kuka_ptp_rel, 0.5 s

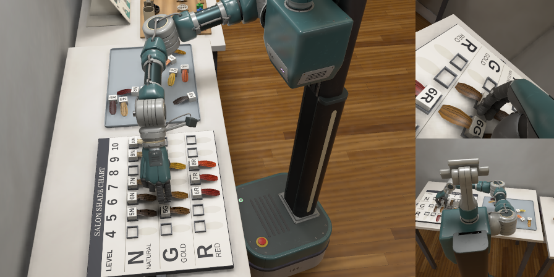R joints 79 7 -89 80 82 -51 -5, 522 214 49, 0 0 -100, 24 97 0, 29, tips 15 25 124, 24 68 125, 6 70 125, -10 43 56, -22 42 51. Torso joints 678. Base. Camera 669 978 1070, -23 -65 -73, -94 34 0

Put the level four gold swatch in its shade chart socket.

PTP_REL {A1 2.25, A2 14.38, A3 1.30, A4 14.00, A5 3.02, A6 -1.95, A7 -0.64}
GRIP(34.6)
SET_thumb({thumb_x 0.0, thumb_y -1.4, thumb_z 0.0})
SET_index({index_x 0.0, index_y 1.5, index_z 0.0})
SET_middle({middle_x 0.0, middle_y 0.9, middle_z 0.0})
SET_ring({ring_x 0.4, ring_y -1.5, ring_z 7.0})
SET_little({little_x 0.3, little_y -2.0, little_z 4.7})
